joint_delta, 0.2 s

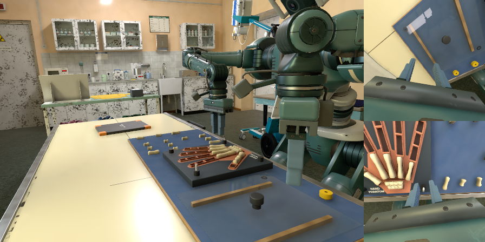R joints 95 33 -105 121 87 -77 -103, 355 -90 811, 1 0 -100, 18 -98 0, 25. L joints 94 63 -93 89 -88 90 -21, 488 384 869, 0 -1 -100, -72 -69 0, 46. Torso joints 291. Base. Camera 783 657 1034, -35 -91 -21, -93 37 -4

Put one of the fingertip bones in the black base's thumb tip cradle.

R512618471567483504545500 L499500500500499499500500
